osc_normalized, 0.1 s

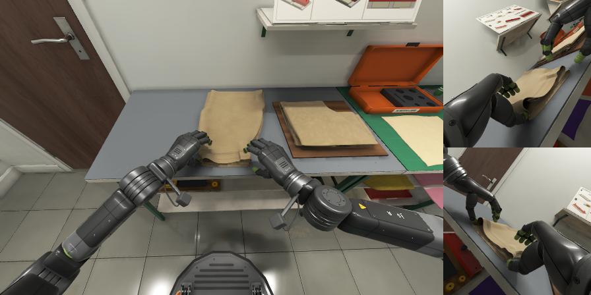R 441 -95 51, 57 35 -74, 64 38 67, 50, tips 15 15 125, 21 80 126, 4 80 125, -13 80 121, -27 82 110. L 487 59 35, 53 -35 -77, -64 43 -64, 50, tips 15 -14 125, 21 -79 125, 4 -79 125, -12 -80 122, -27 -82 109. Base. Head 0 41. Camera 165 0 464, 62 0 -79, 0 -100 0

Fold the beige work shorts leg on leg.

[0.000, 0.000, 0.000, 0.000, 0.000, 0.000, -0.05, 0.000, 0.000, 0.000, 0.000, 0.000, 0.000, 0.000, 0.000, 0.000, 0.000, 0.000, 0.000, 0.000, 0.000, 0.000, 0.004, -0.004, 0.000, 0.000, 0.000, 0.000, -0.06, 0.000, 0.000, 0.000, 0.000, 0.000, 0.000, 0.000, 0.000, 0.000, 0.000, 0.000, 0.000, 0.000, 0.000, 0.000, 0.000, 0.000, 0.000, 0.000, 0.000]
